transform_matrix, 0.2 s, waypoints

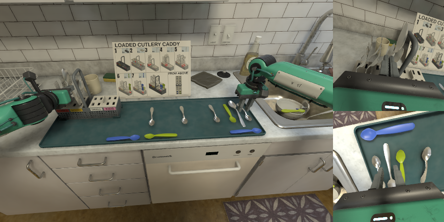R 661 -391 984, 0 0 -100, -2 100 0, 25. L 717 373 1085, 96 -8 -25, -6 -100 8, 2. Base. Head -3 41. Camera 139 -4 1446, 75 -4 -66, -6 -100 0
right matrix: -1.000 -0.024 -0.002 0.661 -0.024 1.000 0.000 -0.391 0.002 0.000 -1.000 0.984; gripper: 0.025
left matrix: 0.256 -0.063 0.965 0.717 0.057 -0.995 -0.080 0.373 0.965 0.075 -0.251 1.085; gripper: 0.002
base: 0.000 0.000 0.000
head: -0.057 0.719

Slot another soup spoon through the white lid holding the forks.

right matrix: -1.000 -0.021 -0.002 0.662 -0.021 1.000 -0.001 -0.391 0.002 -0.001 -1.000 0.984
left matrix: 0.256 -0.063 0.965 0.718 0.055 -0.995 -0.080 0.372 0.965 0.073 -0.252 1.081; gripper: 0.000
head: -0.043 0.714
